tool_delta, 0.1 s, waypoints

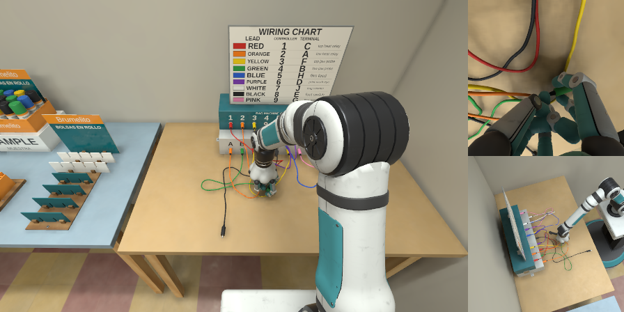R 114 701 517, 7 100 -2, 3 -2 -100, 26, tips 0 25 104, 28 -8 146, 16 21 146, 4 -10 125, 23 10 79. Base. Head 0 45. Camera 1557, 0 71 71, 100 0 0

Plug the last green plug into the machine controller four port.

R500500500500500500509t500503494i499500500m501502501r508494487l498497513 E498502
